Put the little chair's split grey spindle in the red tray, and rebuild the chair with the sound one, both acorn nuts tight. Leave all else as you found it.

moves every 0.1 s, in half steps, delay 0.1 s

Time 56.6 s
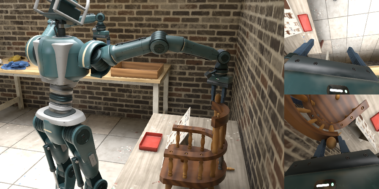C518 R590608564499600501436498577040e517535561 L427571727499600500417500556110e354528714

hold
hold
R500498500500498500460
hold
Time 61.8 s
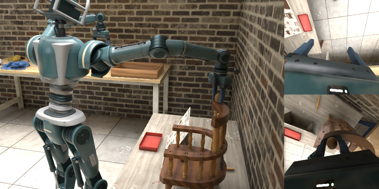C518 R590608564499600501533501406040e517539555 L427571727499600500417500556110e354528714

R500500500499624498500e501496502
R502498499497624500500
R500500500500626500500
R500498500500626500500
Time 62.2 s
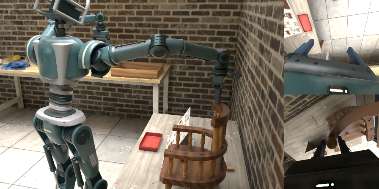C518 R590607564499600501438500422040e517538557 L427571727499600500417500556110e354528714

R500500500500624500500
R500500500498626501500
R500500500498626501500
R500500500500626500500
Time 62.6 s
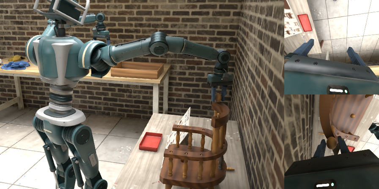C518 R590608564499600501401499489040e517537559 L427571727500600500417500556110e354528714

R499500498499624498500
R499500498499624498500
R500500500500618500500
R501500502500576500500
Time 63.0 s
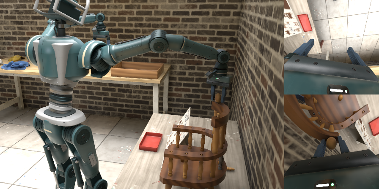C518 R590607564499600501429499570040e517534561 L427571727500600500417500556110e354528714

hold
hold
hold
R499500498500500500460
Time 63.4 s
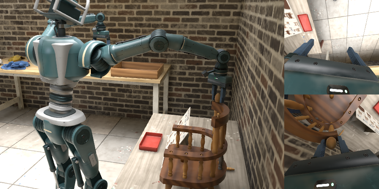C518 R590608564499600501447499585040e518534563 L427571727499600500417500556110e354528714

hold
R500500500
hold
R498500501501472502500
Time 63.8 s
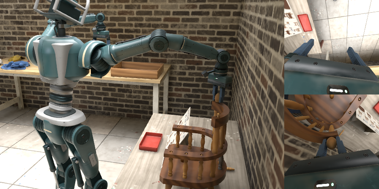C518 R590608564499600501447499585029e517534563 L427571727500600500417500556110e354528714

R498500501501424502500
R498500501501390502500
R498500501501378502500
R498500501501374502500
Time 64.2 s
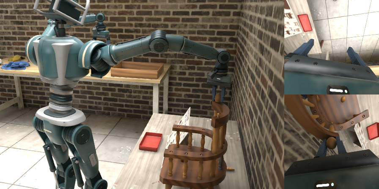C518 R590607564499600501410499544029e517535561 L427571727500600500417500556110e354528714

R498500501501374502500
R498500501501376502500
R498500501501374502500
R498500501501374502500
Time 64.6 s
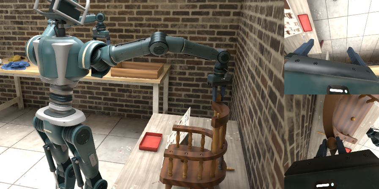C518 R590607564499600501410500457029e517536558 L427571727500600500417500556110e354528714

R498500501501376502500
R498500501501376502500
R498500501500374500500
R498500501500374500500
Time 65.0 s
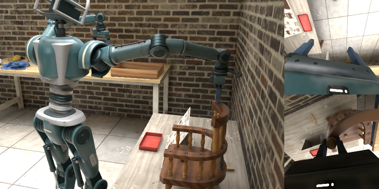C518 R590607564499600501478501403029e517538556 L427571727499600500417500556110e354528714

R498502501501374502500
R498502501501374502500
R498502501501374502500
R498502501501374502500
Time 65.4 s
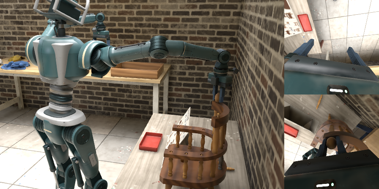C518 R590607564499600501571501430029e517540554 L427571727500600500417500556110e354528714

R498502501501376502500
R498502501501374502500
R498502501501376502500
R498502501501376502500
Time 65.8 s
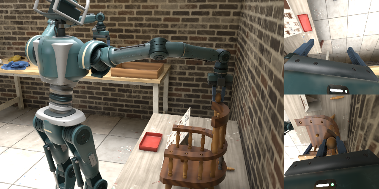C518 R590607564499600501600500500029e517542553 L427571727500600500417500556110e354528714

R498502501501374502500
R498502501501374502500
R498502501500376503500
R498502501500402503500
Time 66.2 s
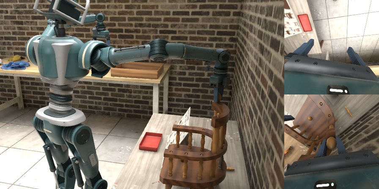C518 R590607564499600501563499578029e517543552 L427571727500600500417500556110e354528714

R500502503501448502500
R500502503500484500500
hold
hold
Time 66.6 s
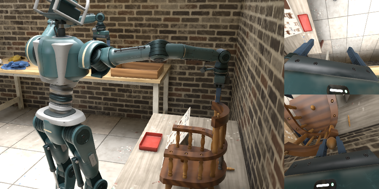C518 R590607564499600501532499595029e517543552 L427571727500600500417500556110e354528714

hold
R500500500500500500500
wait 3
R500502503500552500511
R500502503500602500500
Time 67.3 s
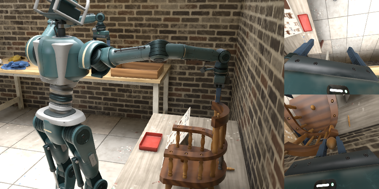C518 R590607564499600501532499595029e517543552 L427571727500600500417500556110e354528714

R500502503498626501500
R500500500500624500500
R500500500499624498500
R499500498500626500500
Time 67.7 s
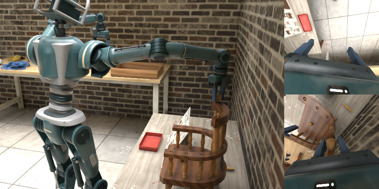C518 R590607565499600501590501544040e517542553 L427571727499600500417500556110e354528714

R502498499500624500500
R502500499500624500500
R500500500499626498500
R500500500497626500500
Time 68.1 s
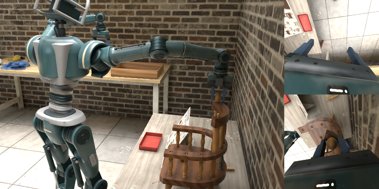C518 R590607564499600501590502457040e517540554 L427571727499600500417500556110e354528714

R500498500500626500500
R500500500500624500500
R500500500500626500500
R500500500498626501500
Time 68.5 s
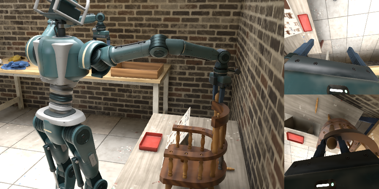C518 R590607564499600501523502403040e517538556 L427571727499600500417500556110e354528714

R500500500498624501500
R500500500499624498500
R500498500499624498500
R500500500500624500500
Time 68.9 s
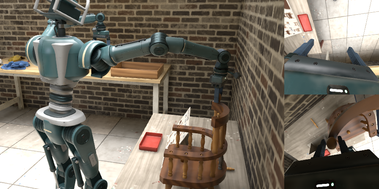C518 R590607564499600501438500422040e517537558 L427571727499600500417500556110e354528714

R500500500498626501500
R500500500498626501500
R500500500500624500500
R500500500499624498500
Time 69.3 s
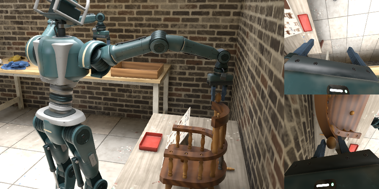C518 R590607564498600501400498501040e517535561 L427571727499600500417500556110e354528714

R500500500499624498500e501494507
R500500500500616500500
R500500500500576500500
R500498500500530500500
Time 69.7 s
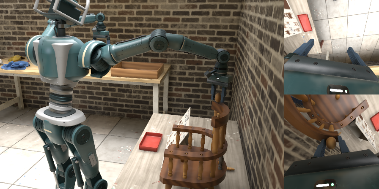C518 R590607564499600501436499577040e517534563 L427571727499600500417500556110e354528714

hold
hold
R500502500500500500460
hold
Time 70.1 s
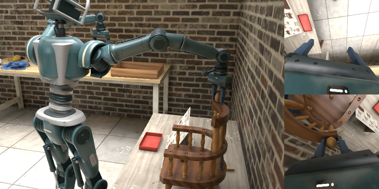C518 R590607564499600501447499585040e517533564 L427571727500600500417500556110e354528714

hold
hold
R498500501500490500500
R498500501501450502500
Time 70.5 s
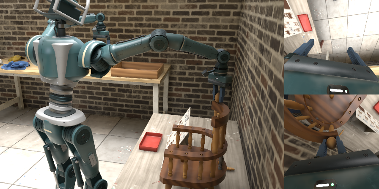C518 R590607564499600501447499585029e517533564 L427571727499600500417500556110e354528714

R498500501501404502500
R498500501500380500500
R498500501501374502500
R498500501501374502500
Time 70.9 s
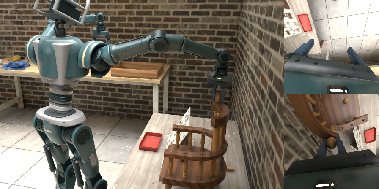C518 R590607564499600501406499533029e517534562 L427571727499600500417500556110e354528714

R498500501500374500500
R498500501501376502500
R498500501501376502500
R498500501501376502500
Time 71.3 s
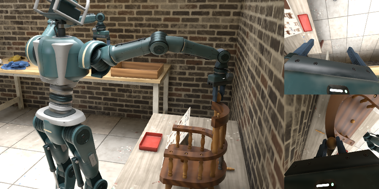C518 R590607564499600501415500447029e517536559 L427571727500600500417500556110e354528714

R498500501501374502500
R498500501501374502500
R498500501500374500500
R500502503501374502500
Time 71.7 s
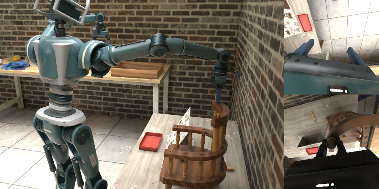C518 R590607564499600501500501400029e517538555 L427571727499600500417500556110e354528714

R500502503501374502500
R500502503501374502500
R500502503503376500500
R500502503503376500500
